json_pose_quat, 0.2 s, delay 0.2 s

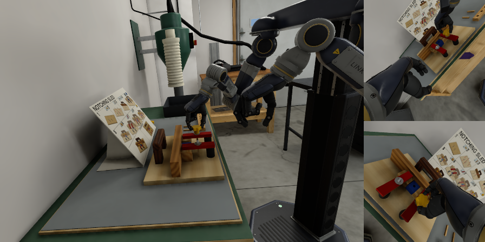R 485 -148 121, 0 1 -100, 100 -8 0, 20, tips 15 23 124, 16 71 126, 6 44 67, -9 40 59, -21 40 53. L 423 139 215, 0 0 -100, -77 64 0, 38, tips 15 -20 124, 24 -73 125, 7 -73 125, -10 -40 66, -21 -39 60. Base. Camera 775 545 417, -30 -90 -33, -93 35 -11
{"right": {"position": [0.485, -0.148, 0.121], "rotation": [0.004, -0.735, -0.678, -0.006], "gripper": 0.020, "thumb": [0.015, 0.023, 0.124], "index": [0.016, 0.071, 0.126], "middle": [0.006, 0.044, 0.067], "ring": [-0.009, 0.040, 0.059], "little": [-0.021, 0.040, 0.053]}, "left": {"position": [0.423, 0.139, 0.215], "rotation": [0.002, -0.422, 0.907, 0.000], "gripper": 0.038, "thumb": [0.015, -0.020, 0.124], "index": [0.024, -0.073, 0.125], "middle": [0.007, -0.073, 0.125], "ring": [-0.010, -0.040, 0.066], "little": [-0.021, -0.039, 0.060]}, "base": [0.000, 0.000, 0.000]}

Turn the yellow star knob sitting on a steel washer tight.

{"right": {"position": [0.485, -0.149, 0.120], "rotation": [0.001, -0.760, -0.650, -0.003], "gripper": 0.027, "thumb": [0.015, 0.017, 0.124], "index": [0.016, 0.077, 0.126], "middle": [0.006, 0.044, 0.069], "ring": [-0.009, 0.040, 0.061], "little": [-0.021, 0.040, 0.054]}, "left": {"gripper": 0.039, "little": [-0.021, -0.039, 0.059]}}
